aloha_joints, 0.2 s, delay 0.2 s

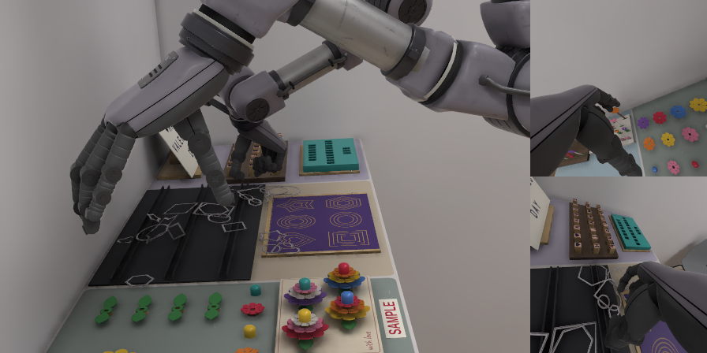R joints -29 20 96 -2 -85 157, 171 -477 49, 26 -4 -96, -80 -56 -19, 25, tips 15 19 108, 23 74 109, 5 43 75, -11 40 66, -27 37 60. L joints -10 4 132 3 -85 3, 394 282 283, 0 0 -100, -100 0 0, 96, tips 15 12 123, 26 -105 124, 5 -106 125, -16 -106 122, -40 -102 103. Torso joints 742. Base. Camera 429 930 500, -19 -94 -30, -97 22 -7
[-0.177, 0.068, 2.309, 0.046, -1.486, 0.047, 1.00, 0.015, 0.012, 0.123, 0.026, -0.105, 0.124, 0.005, -0.106, 0.125, -0.016, -0.106, 0.122, -0.040, -0.102, 0.103, -0.498, 0.348, 1.669, -0.038, -1.487, 2.739, 0.26, 0.015, 0.019, 0.108, 0.023, 0.074, 0.109, 0.005, 0.043, 0.075, -0.011, 0.040, 0.066, -0.027, 0.037, 0.060, 0.742, 0.000, 0.000, 0.000]

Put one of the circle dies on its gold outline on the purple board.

[-0.177, 0.069, 2.309, 0.047, -1.486, 0.048, 1.00, 0.015, 0.012, 0.123, 0.026, -0.105, 0.124, 0.005, -0.106, 0.125, -0.016, -0.106, 0.122, -0.040, -0.102, 0.103, -0.429, 0.357, 1.536, 0.023, -1.446, 2.870, 0.26, 0.015, 0.019, 0.108, 0.024, 0.074, 0.109, 0.005, 0.043, 0.075, -0.011, 0.040, 0.066, -0.027, 0.038, 0.060, 0.742, 0.000, 0.000, 0.000]
